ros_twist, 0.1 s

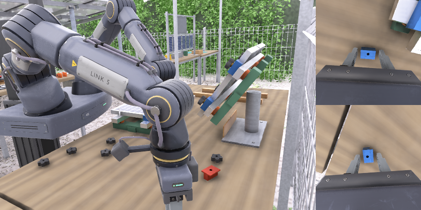R 590 -478 34, 0 0 -100, -38 93 0, 43. L 490 -114 28, 0 0 -100, 12 99 0, 56. Base. Camera 671 -834 362, -26 92 -29, 97 25 -5

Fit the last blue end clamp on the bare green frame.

right_twist: {linear: {x: 0.000, y: -0.001, z: -0.014}, angular: {x: 0.00, y: 0.00, z: 0.00}}
right_gripper: {position: 0.003}
left_twist: {linear: {x: 0.003, y: -0.004, z: -0.006}, angular: {x: -0.04, y: -0.06, z: 0.00}}
left_gripper: {position: 0.016}
cmd_vel: {linear: {x: 0.000, y: 0.000}, angular: {z: 0.00}}
